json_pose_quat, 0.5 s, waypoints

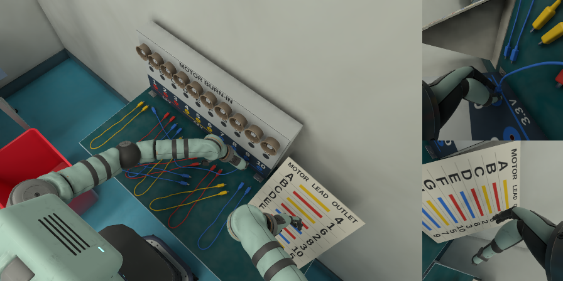R 459 -298 285, -10 -56 -82, 98 -18 0, 81, tips 13 -10 103, 18 89 104, 3 90 105. L 653 -37 66, 59 1 -81, -2 100 0, 1, tips 15 -31 104, 14 -50 105, 5 -38 53. Base. Camera 227 -186 1075, 36 27 -89, 66 -75 4
{"right": {"position": [0.459, -0.298, 0.285], "rotation": [0.193, 0.734, 0.610, -0.229], "gripper": 0.081, "thumb": [0.013, -0.010, 0.103], "index": [0.018, 0.089, 0.104], "middle": [0.003, 0.090, 0.105]}, "left": {"position": [0.653, -0.037, 0.066], "rotation": [0.308, -0.010, 0.951, 0.003], "gripper": 0.001, "thumb": [0.015, -0.031, 0.104], "index": [0.014, -0.050, 0.105], "middle": [0.005, -0.038, 0.053]}, "base": [0.000, 0.000, 0.000]}

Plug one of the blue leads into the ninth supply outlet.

{"right": {"position": [0.460, -0.298, 0.285], "rotation": [0.193, 0.734, 0.610, -0.230]}, "left": {"position": [0.659, -0.035, 0.064], "gripper": 0.000, "thumb": [0.017, -0.058, 0.091], "index": [0.019, -0.022, 0.091]}}
